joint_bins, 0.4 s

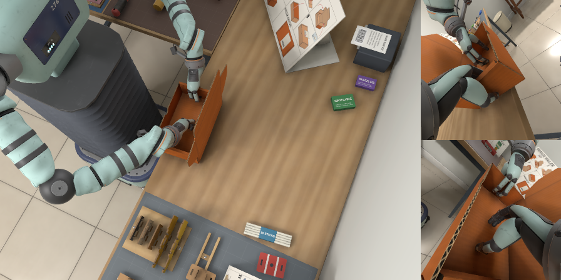R joints 52 37 -71 89 84 -47 -13, 427 -29 15, 0 1 -100, 18 98 1, 52, tips 12 5 105, 17 69 105, 3 71 105. L joints 19 36 -35 106 69 -66 -16, 409 121 22, 14 1 -99, -33 94 -4, 4, tips 13 -32 102, 21 -46 102, 4 -51 102. Torso joints 265. Base. Camera 808 -355 1212, -23 27 -94, 90 43 -9

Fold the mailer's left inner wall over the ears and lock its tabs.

128 128 128 128 128 128 128 164 128 128 128 128 128 128 128 128 128 113 126 131 141 90 144 123 0 128 127 127 128 131 126 128 131 127 128 128 128 128
